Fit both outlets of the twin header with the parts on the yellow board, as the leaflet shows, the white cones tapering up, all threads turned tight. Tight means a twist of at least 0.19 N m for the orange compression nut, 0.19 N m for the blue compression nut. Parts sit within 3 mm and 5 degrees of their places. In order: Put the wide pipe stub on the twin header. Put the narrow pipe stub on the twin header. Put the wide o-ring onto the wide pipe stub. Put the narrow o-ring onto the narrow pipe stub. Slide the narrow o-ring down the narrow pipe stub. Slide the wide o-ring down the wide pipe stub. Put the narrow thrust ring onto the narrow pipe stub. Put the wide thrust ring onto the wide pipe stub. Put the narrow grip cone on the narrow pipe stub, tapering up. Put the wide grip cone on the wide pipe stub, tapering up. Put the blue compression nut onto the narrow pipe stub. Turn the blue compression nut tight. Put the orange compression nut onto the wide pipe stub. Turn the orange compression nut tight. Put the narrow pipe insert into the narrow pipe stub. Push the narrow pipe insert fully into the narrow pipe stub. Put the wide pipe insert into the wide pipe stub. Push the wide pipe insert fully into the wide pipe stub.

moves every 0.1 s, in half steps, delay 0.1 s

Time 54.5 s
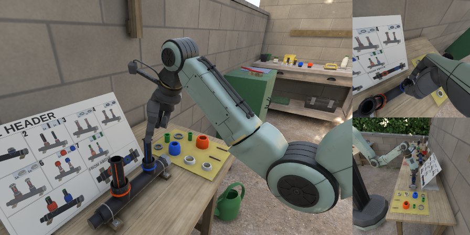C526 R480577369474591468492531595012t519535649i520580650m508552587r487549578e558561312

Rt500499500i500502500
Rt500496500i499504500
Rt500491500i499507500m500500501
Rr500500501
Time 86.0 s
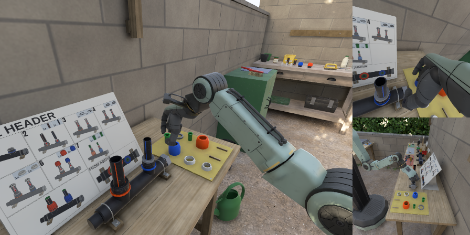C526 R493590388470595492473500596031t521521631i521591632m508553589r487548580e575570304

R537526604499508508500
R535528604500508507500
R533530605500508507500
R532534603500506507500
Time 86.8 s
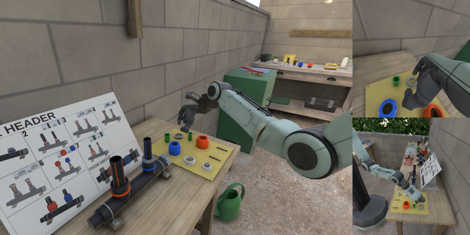C526 R507604433459591492482501598031t521522631i521591632m508553589r487548580e576560329

R512538553502504503500
R507532530501502502500
R504520512
R500506503
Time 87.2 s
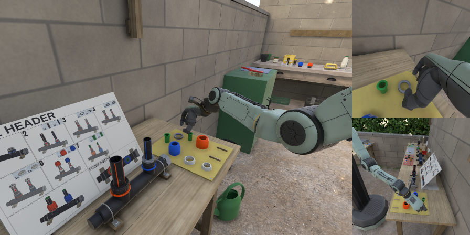C526 R509612443457590492484501599031t521522631i521591632m508553589r487548580e575553339

hold
hold
hold
hold
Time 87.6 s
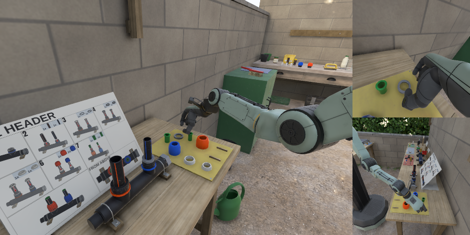C526 R509612443457590493484500599031t521521631i521591632m508553589r487548580e575552339

R493512498
R488524497
R482534496
R482538496501502502500
R485534496
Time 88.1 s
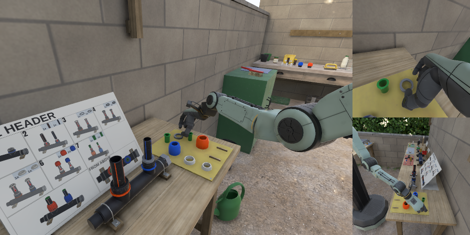C526 R507617443457590493484500599031t521522631i521591632m508553589r487548580e573551340

R489524498
R493516500
R496514498
R499508498
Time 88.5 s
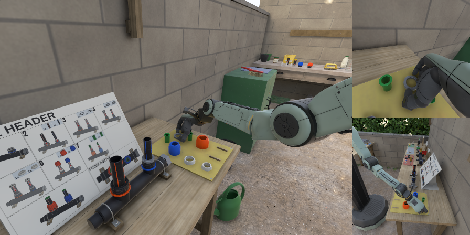C526 R504622443456590494485500599031t521522631i521591632m508553589r487548580e571549341

hold
hold
Rt501503498i501497498
Rt501505498i501495498
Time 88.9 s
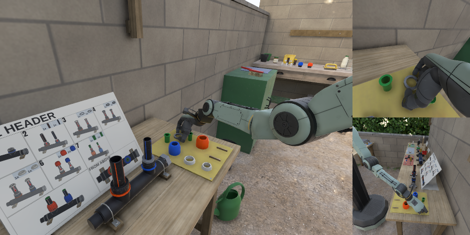C526 R504622443456590494485499599031t522522630i521591632m508553589r487548580e571549342

hold
Rt499501500i500499500
Rt499500501i500499500m500500499r500500499
Rm500500497r500500497
R502500499t499502499i500496499m500500496r500500496
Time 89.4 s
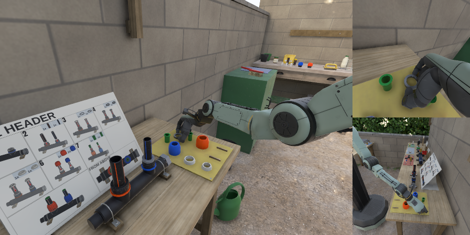C526 R504623443456590494485499599027t522525629i522588630m508553589r487548580e571549342

R502494499t500502499m500500496
R499486498m500500496r500500497
R498474497r500501497
R496464488
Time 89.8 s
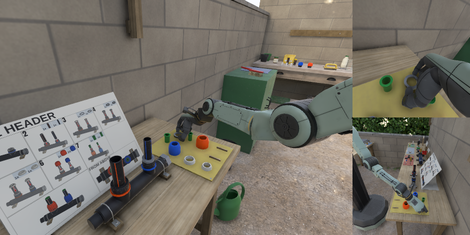C526 R504621442456590494485500599026t522525629i522587630m508553584r487548575e571550341

R492452479500502500500
R485444466
R480438453500502500500
R476436443500502500500
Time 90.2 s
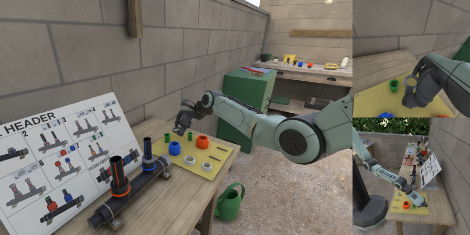C526 R502610437456590495486499599026t523525629i522587630m508553583r487549573e572555334

R471434434498504501500
R468434427497504500500
R467436422499504498500
R465438419500504500500
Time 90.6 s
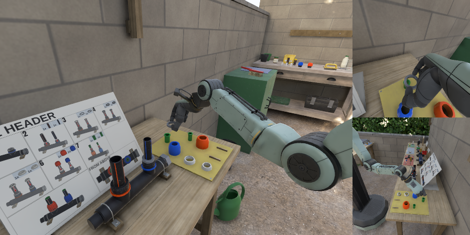C526 R496595422456590496490499599026t523525629i522587630m508553583r487549573e572562323

R464442417498506501500
R464444415497506500500
R463448413497504500500
R460452413497504500500
